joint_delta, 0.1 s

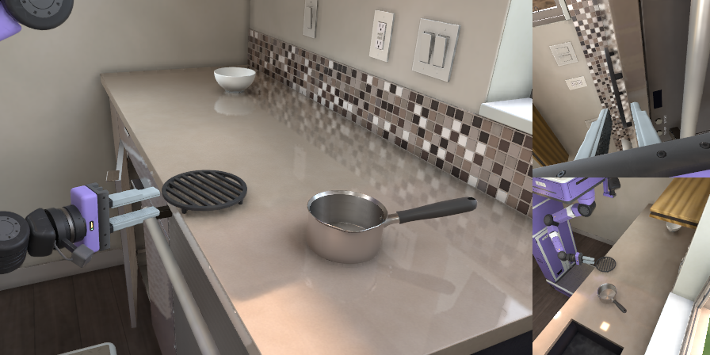R joints 164 68 -133 114 -28 55 -28, 463 -208 17, 93 36 -8, -8 -3 -100, 30. Torso joints 467. Camera 342 -1012 452, 37 82 -43, 92 -39 4

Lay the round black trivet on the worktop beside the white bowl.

R495497499506497488503500
